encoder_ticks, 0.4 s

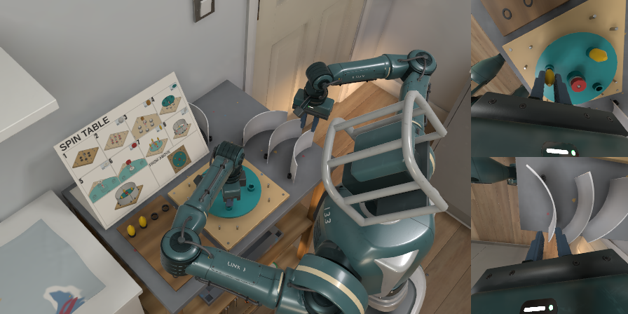R joints 123 78 -112 127 -79 94 -49, 337 -316 152, 0 0 -100, 99 14 0, 24. L joints 95 18 -95 99 94 -86 -57, 416 13 94, 0 0 -100, 66 -75 0, 18. Torso joints 344. Base. Camera 12 646 1282, 31 -52 -80, -84 -54 2
3442,2933,770,3498,1150,3113,1488,24,3129,2251,966,3180,3118,1072,1395,18,344,0,0,2048

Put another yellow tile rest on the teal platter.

3442,2933,770,3498,1150,3113,1488,24,3108,2249,952,3178,3096,1088,1482,0,344,0,0,2048
